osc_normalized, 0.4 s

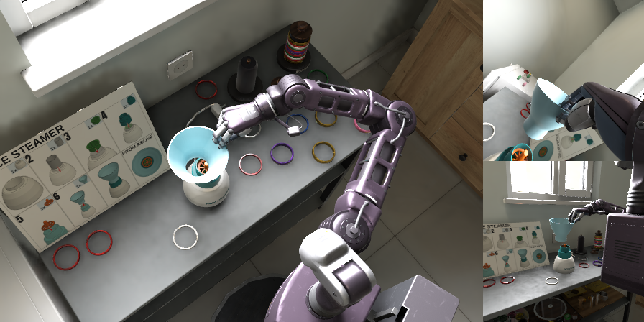R 409 -206 291, 31 46 -83, 44 71 55, 0, tips 12 36 103, 20 43 105, 6 45 105, -8 35 47, -18 35 42. Base. Camera 167 222 1306, 16 -37 -91, -84 -53 7

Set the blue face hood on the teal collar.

[-0.040, -0.174, -0.131, 0.004, -0.005, -0.077, 1.00, 0.000, 0.000, 0.000, 0.000, 0.000, 0.000, 0.000, -0.007, -0.005, -0.006, 0.011, -0.004, 0.000, 0.000, 0.000, 0.000, 0.000, 0.000]
